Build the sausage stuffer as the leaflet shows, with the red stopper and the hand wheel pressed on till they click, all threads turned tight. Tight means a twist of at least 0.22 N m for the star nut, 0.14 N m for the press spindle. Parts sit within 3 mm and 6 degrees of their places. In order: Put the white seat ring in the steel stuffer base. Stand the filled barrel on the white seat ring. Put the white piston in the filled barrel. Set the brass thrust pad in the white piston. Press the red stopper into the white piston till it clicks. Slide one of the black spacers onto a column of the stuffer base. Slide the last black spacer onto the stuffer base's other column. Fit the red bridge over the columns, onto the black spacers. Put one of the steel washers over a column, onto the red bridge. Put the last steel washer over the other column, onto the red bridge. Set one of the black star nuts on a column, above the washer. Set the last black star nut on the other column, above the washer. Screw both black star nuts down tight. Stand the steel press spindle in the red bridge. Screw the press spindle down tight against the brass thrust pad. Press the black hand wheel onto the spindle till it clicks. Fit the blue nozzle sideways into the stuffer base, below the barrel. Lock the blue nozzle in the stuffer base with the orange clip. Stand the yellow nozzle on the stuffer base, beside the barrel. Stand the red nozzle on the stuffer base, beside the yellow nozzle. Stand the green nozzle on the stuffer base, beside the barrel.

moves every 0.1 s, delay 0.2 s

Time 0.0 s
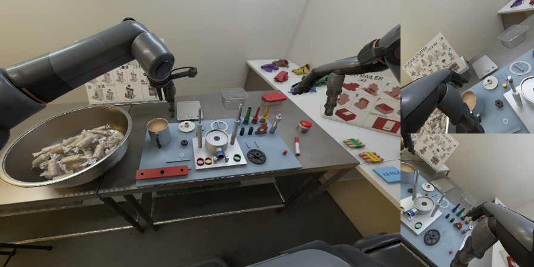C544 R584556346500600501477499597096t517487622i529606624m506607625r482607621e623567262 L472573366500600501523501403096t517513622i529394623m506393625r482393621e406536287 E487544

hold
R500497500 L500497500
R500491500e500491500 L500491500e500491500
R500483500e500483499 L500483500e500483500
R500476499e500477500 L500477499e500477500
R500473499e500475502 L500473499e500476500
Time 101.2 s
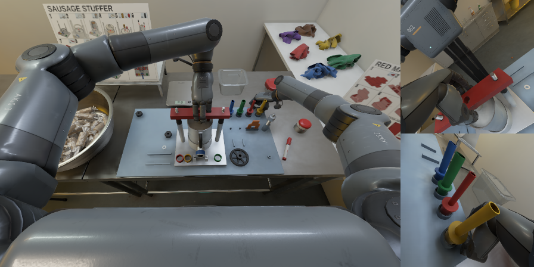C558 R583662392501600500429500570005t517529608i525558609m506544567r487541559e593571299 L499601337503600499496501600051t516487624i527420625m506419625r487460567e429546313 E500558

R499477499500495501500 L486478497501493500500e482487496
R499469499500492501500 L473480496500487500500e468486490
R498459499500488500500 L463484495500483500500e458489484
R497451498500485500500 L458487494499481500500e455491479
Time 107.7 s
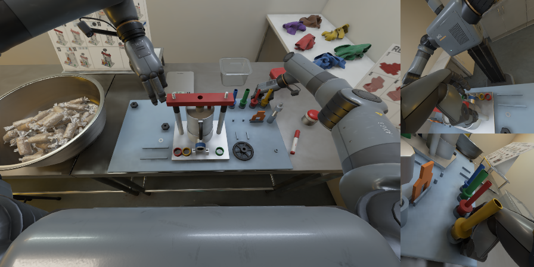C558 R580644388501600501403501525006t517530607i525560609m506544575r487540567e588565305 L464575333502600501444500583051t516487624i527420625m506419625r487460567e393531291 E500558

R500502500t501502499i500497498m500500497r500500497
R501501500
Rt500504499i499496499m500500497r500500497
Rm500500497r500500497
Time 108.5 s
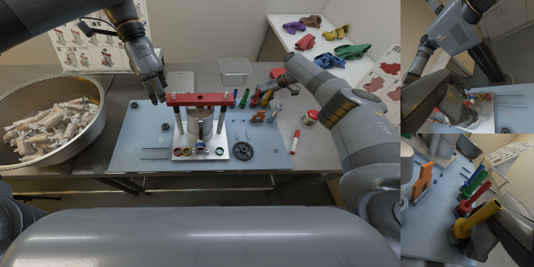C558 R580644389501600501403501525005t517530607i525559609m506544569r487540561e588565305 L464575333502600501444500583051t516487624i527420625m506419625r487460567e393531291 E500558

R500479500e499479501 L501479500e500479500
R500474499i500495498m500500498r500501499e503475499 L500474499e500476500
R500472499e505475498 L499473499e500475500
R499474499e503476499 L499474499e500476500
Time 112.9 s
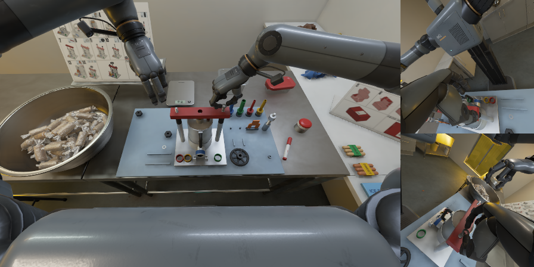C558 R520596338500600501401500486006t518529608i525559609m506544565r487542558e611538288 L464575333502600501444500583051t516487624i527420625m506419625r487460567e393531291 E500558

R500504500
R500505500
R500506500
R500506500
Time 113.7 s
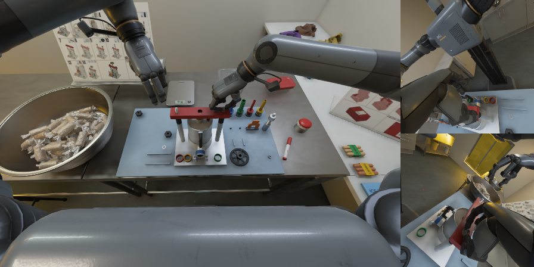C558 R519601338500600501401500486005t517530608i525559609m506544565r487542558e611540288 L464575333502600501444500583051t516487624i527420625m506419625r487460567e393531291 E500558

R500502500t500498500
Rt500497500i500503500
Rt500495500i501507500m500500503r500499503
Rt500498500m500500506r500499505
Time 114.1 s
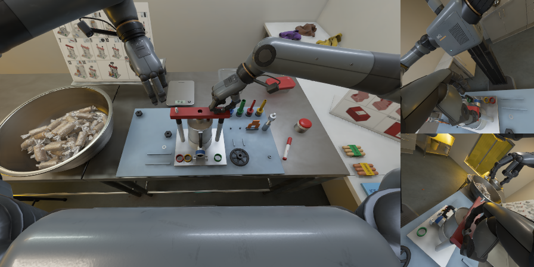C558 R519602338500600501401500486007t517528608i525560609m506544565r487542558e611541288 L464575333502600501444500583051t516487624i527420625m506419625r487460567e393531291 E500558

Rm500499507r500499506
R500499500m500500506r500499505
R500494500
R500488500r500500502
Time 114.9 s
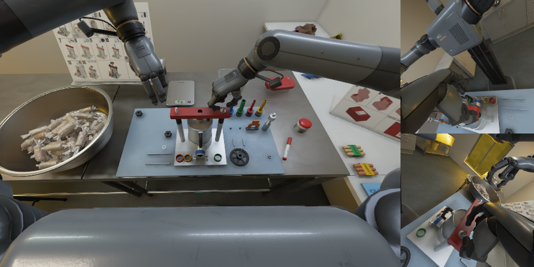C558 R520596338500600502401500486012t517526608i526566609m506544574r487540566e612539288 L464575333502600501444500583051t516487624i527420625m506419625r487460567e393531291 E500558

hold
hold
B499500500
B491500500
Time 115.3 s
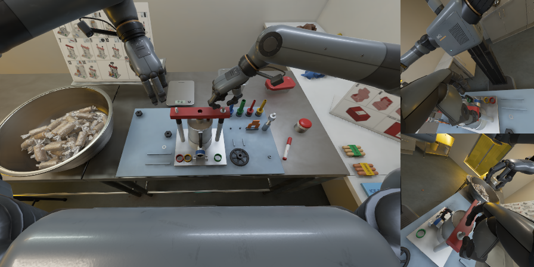C558 R520596338500600501401500486012t517526608i526566609m506544574r487540567e611539288 L464575333502600501444500583051t516487624i527420625m506419625r487460567e393531291 E500558

B476500500
B460500500
B452500500
B452500500
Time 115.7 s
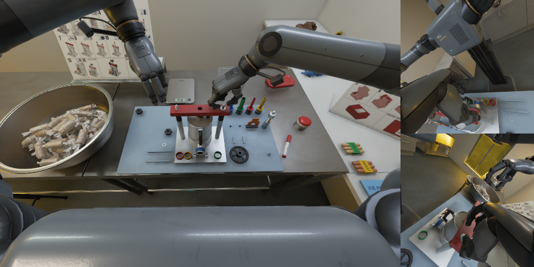C559 R520597337500600500401500486012t517526608i526566609m506544574r487540567e611539284 L464576332502600500444501583051t516487624i527420625m506419625r487460567e393531287 E500558

B460500500
B474500501
hold
hold
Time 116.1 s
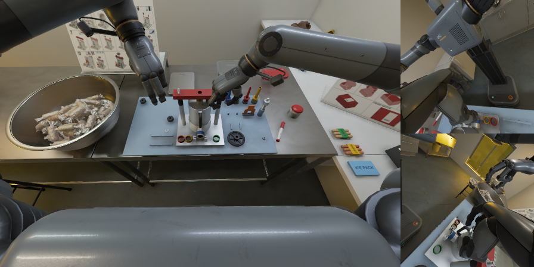C558 R519595339500600503401500486012t517526608i526566609m506544574r487540567e611539292 L464574333502600503444499583051t516487624i527420625m506419625r487460567e393532295 E500558

hold
hold
hold
hold
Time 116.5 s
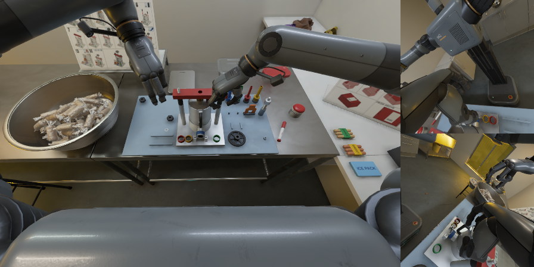C559 R520596338500600501401500486012t517526608i526566609m506544574r487540567e612539285 L464575332502600500444501583051t516487624i527420625m506419625r487460567e393531288 E500558

hold
hold
hold
hold
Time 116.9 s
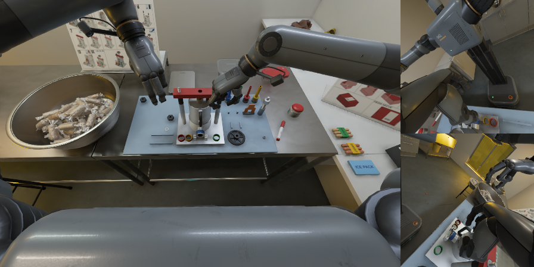C558 R520596338500600502401500486012t517526608i526566609m506544574r487540567e611539288 L464575333502600501444500583051t516487624i527420625m506419625r487460567e393531291 E500558

Li500499500
Lt500504501i500494501m500509496
Lt500513501i501485501m500522485
Lt501521499i502479499m500531467
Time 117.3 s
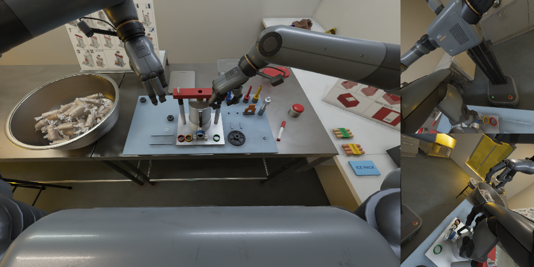C558 R520596338500600502401500486012t517526608i526566609m506544574r487540567e611539289 L464575333502600501444500583051t516488624i527418625m506422624r487460567e393531291 E500558

Lt501521497i502482497m500526457
Lm500514472
Lm500504488
Lm500501494
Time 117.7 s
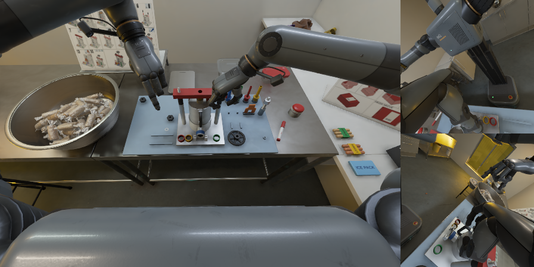C558 R520596338500600501401500486012t517526608i526566609m506544574r487540567e611539288 L464575332502600501444500583068t517511623i529396624m506456581r487460567e393531291 E500558

Lm500500495
hold
hold
hold
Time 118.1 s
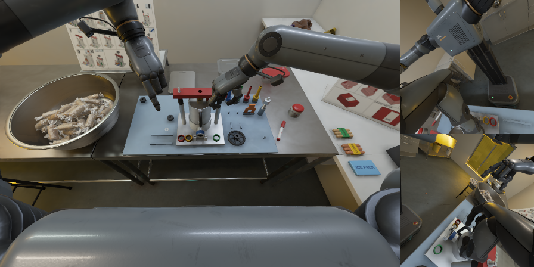C558 R520596338500600501401500486012t517526608i526566609m506544574r487540567e611539288 L464575333502600501444500583071t517513622i529395623m506456575r487460567e393531291 E500558

hold
hold
hold
hold
hold
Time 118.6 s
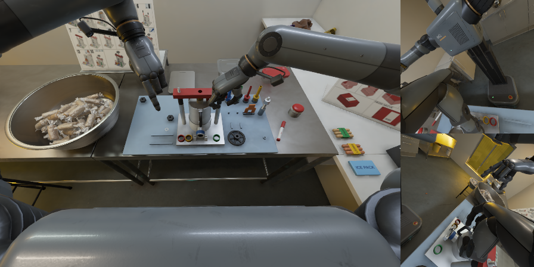C558 R520596338500600501401500486012t517526608i526566609m506544574r487540567e611539288 L464575333502600501444500583071t517513622i529395623m506456575r487460567e393531291 E500558

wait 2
R504498503500504500500 L499507501500498500500t500492502i500506502
R509496506500508500500 L498515504500496500500t500486502i499514502
R515495510500513500500 L497524507500494500500t500484499i499517498
R519493513500516500500 L496531508500492500500t500488495i499512495
R522492514500518500500 L495536509500490500500t500489489i499510489
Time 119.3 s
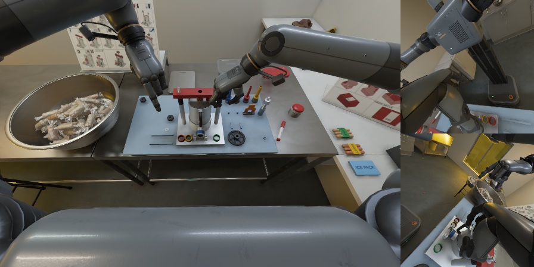C558 R521595339500600501400500491012t517526608i526566609m506544574r487540567e612538287 L464578333502600501441500581061t517506624i528401625m506456575r487460567e393532291 E500558

R522492515500519500500 L494538510500490500500t500488486i499511487e497512499
R521493514500519500500 L494540510500490500500t500489489i499511490e498509499
R521492515500519500500 L494540510501490500500t500490494i499510495e498511499
R522492515500519500500 L494540510501489501500t500495499i500502499
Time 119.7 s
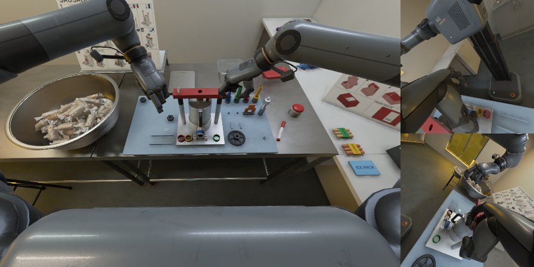C558 R531592346500600501402500521012t517526608i526566609m506544574r487540567e617534279 L461595338502600501430501571030t517486611i527422612m506456575r487460567e391539290 E500558

R522492515500519500500 L494539511500489500500t500493498i499507497m500500499r500500499
R521492515500519500500 L494539511500490500500t500500499i500503500m500499500r500500501
R521492515500519500500 L495540511500490500500t500498500m500500501r500500501
R522492515501519500500 L495540511500489500500i500500501m500500501
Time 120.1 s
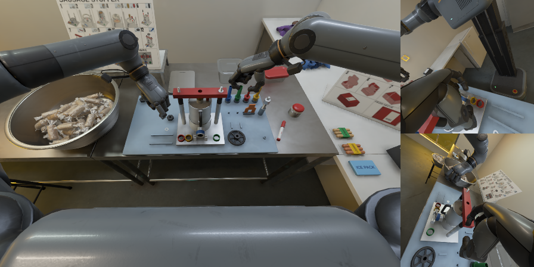C558 R539588352500600501410500544012t517526608i526566609m506544574r487540567e619532274 L459609342501600501420500560020t517478608i526429609m506456575r487460566e391543290 E500558

R522492514501519500500 L496540512501489500500t501491498i499510496m500500498r500500498e503514502
R522492514500519500500 L497539512501490501500t500499500i500501500m500500499r500500499e507514506
R522492515500519500500 L498538512500490501500i500498501e507518504
R521492515500518500500 L498540512500489500500m500500501r500500501e507519503
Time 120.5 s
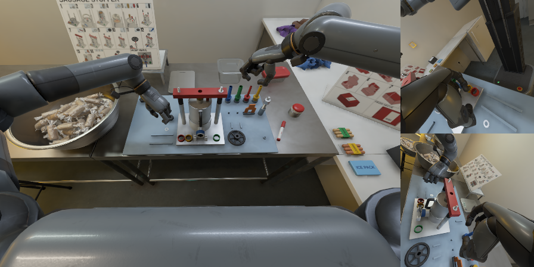C558 R550585359500600501429500570012t517526608i526566609m506544574r487540567e621530270 L457629348501600501411500546011t518473607i526436607m506456574r487460566e393553292 E500558

R519493513500517500500 L498539513501489500500e509518505
R515494510500514500500 L498536512501491500500
R511496507501510500500 L499532509501492500500
R506498504 L500525506501493500500
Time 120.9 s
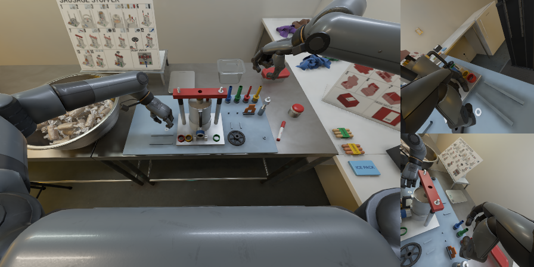C558 R558582364500600500447500585012t517526608i526566609m506544574r487540567e621529269 L456644353500600500406500533016t517476608i526432609m506456575r487460567e396559294 E500558

R502500501500501499500 L500517504500495500500
L499508502
R500500500500500500500
hold
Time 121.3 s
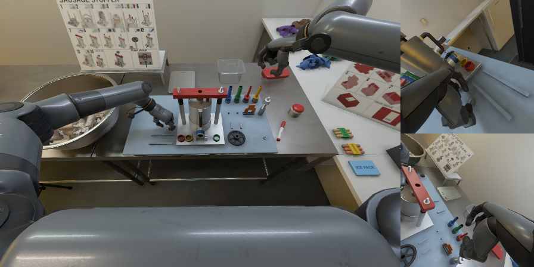C558 R561581367500600501455499589012t517526608i526566609m506544574r487540567e621529269 L456655356500600500403500523016t517476608i526432609m506456575r487460567e399566295 E500558

hold
R500499499 L501501500
L501505500501500500500
L501509500
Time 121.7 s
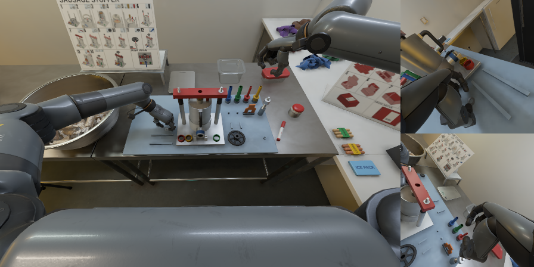C558 R561581367500600501455499589012t517526608i526566609m506544574r487540567e621529268 L455656356500600500403500523016t517476608i526432609m506456575r487460567e400566295 E500558

L500509500
R500500500 L500507500
L500504500500499500500
L501502500t500497500i500503500
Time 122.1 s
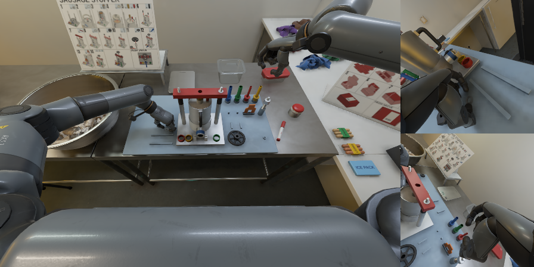C558 R561581367500600501455499589012t517526608i526566609m506544574r487540567e621529268 L456659356500600501403500523016t517476608i526432609m506456575r487460567e401568295 E500558

Lt500495500i500505500
hold
L499501500i500505500
Li500505500
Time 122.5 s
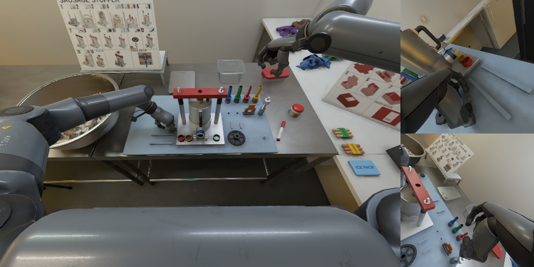C558 R561581367500600501455499589012t517526608i526566609m506544574r487540567e621529269 L456660356500600501402500522012t517473607i526435609m506456575r487460567e401569295 E500558

Lt500498500i500505500
Lt500498500i500505500
Lt500497500i500505500
Lt500497500i500505500
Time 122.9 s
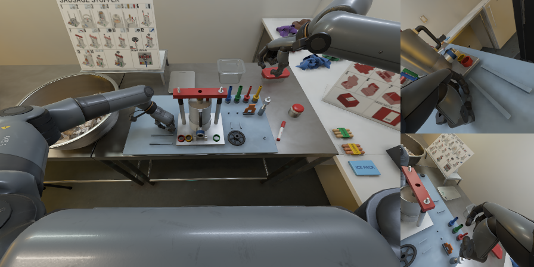C558 R561581367500600501455499589012t517526608i526566609m506544574r487540567e621529269 L456660356500600501402500522006t518471607i525440609m506456575r487460567e401568295 E500558

Lt500499499i500501499
Lt500497498i500503497m500500497r500500497
hold
Lt500495499i499505498m500500497r500500497
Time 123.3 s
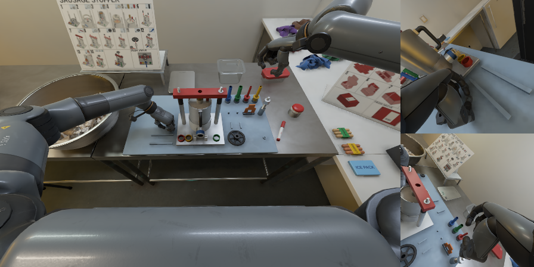C558 R561581367500600501455499589012t517526608i526566609m506544574r487540567e621529269 L456660356500600501402500522005t517471608i525442609m506456575r487460567e401568295 E500558

Lt500496499m500500497r500500497
hold
Lm500500497r500500497
hold
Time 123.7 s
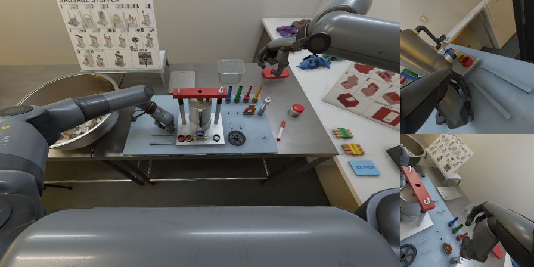C558 R561581367500600501455499589012t517526608i526566609m506544574r487540567e621529269 L456660356500600501402500522005t517470607i525442609m506456571r487460563e401568295 E500558

L500500500m500500497r500499497
L500496499
L500490499
L500486500t501495498m500500498r500499499
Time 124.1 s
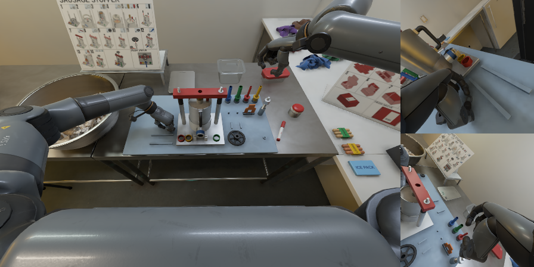C558 R561581367500600501455499589012t517526608i526566609m506544574r487540567e621529268 L456659356500600501402500522005t517471608i525442609m506456567r487459559e400568295 E500558

L500484500
L500477500
L500468500500499500500
L498458501500498500500e488475496
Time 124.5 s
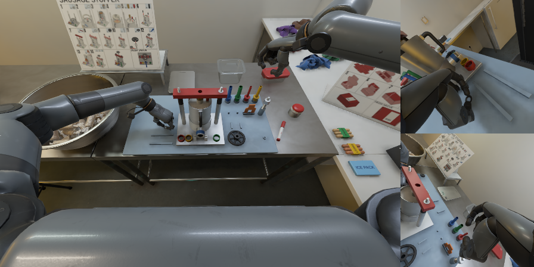C558 R561581367500600501455499589012t517526608i526566609m506544574r487540567e621529268 L456652356500600501402500522005t517471608i525442609m506456565r487458558e398564294 E500558

L498450500500498500500
L497446499500497500500
L496447498
L498446499499498500500e490474492
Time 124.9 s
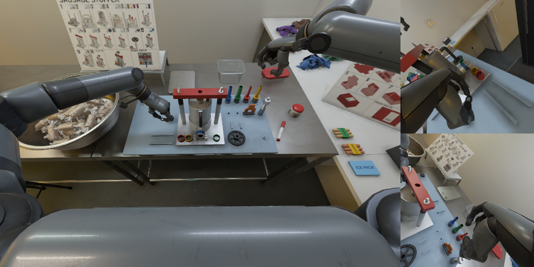C558 R561581367500600501455499589012t517526608i526566609m506544574r487540567e621529268 L455632356500600502402500519005t517471608i525442609m506456565r487458558e392553291 E500558

L501446499499498500500e494473493
L506447501499497500500
L512449503
L523456506500498500500
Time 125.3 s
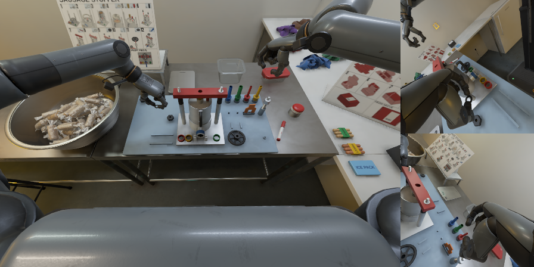C558 R561581367500600501455499589012t517526608i526566609m506544574r487540567e621529268 L455609356500600502401500515005t517471608i525442609m506456565r487458558e389543287 E500558

L533464510500497500500
L541477513e521494522
L543489515500498500500e524497523
L536499512500498500500e521501519
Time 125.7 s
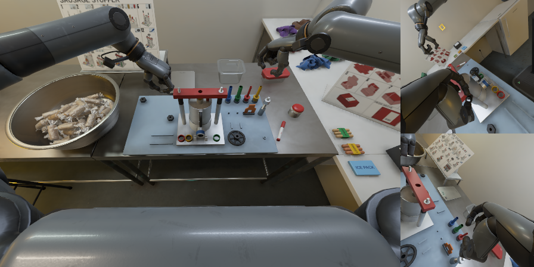C558 R561581367500600501455499589012t517526608i526566609m506544574r487540567e621529269 L468593359500600501401500512005t517471608i525442609m506456565r487458558e394539293 E500558

L524505508e515503513
L511504504
hold
hold
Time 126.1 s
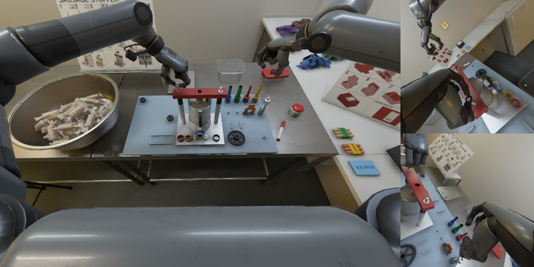C558 R561581367500600501455499589012t517526608i526566609m506544575r487540567e621529268 L479594363499600501401499510005t517471608i525442609m506456565r487458558e401539299 E500558

hold
L500501500
L500502500
L499503501499500499500
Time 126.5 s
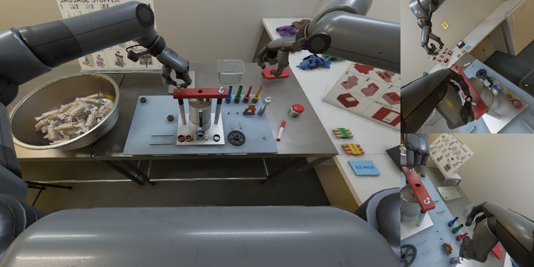C558 R561581367500600501455499589012t517526608i526566609m506544575r487540567e621529268 L480594363500600501401500510005t517471608i525442609m506456565r487458558e401539300 E500558

L499504501
L499505500
L500505499
L500504499
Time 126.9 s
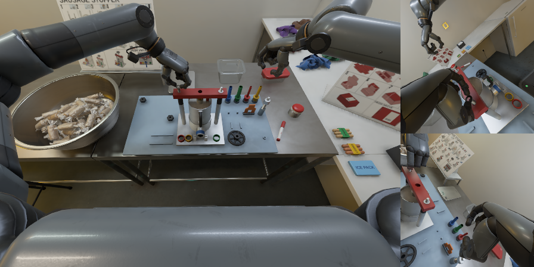C558 R561581367500600501455499589012t517526608i526566609m506544574r487540567e621529268 L479595364501600500401501510005t517471608i525442609m506456565r487458558e401540300 E500558

L500503500
L500504500
L500505500
L500505500
